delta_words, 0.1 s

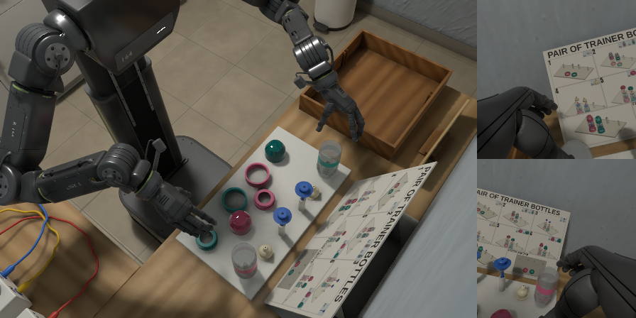R -141 852 396, 45 87 18, 59 -14 -80, 81, tips 13 -10 103, 18 89 104, 3 90 105, -11 90 102, -24 88 86. L 188 879 606, -10 87 -49, -89 15 43, 80, tips 13 7 104, 18 -85 106, 3 -86 105, -11 -86 102, -24 -85 88. Base. Camera 1074, -5 85 52, 100 6 0

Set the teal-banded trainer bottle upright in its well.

Rt500500500i500500500m500500500r500500500l500500500 L left 6 down 25 near 2t500500500i500500500r500500500l500500500 B500500500
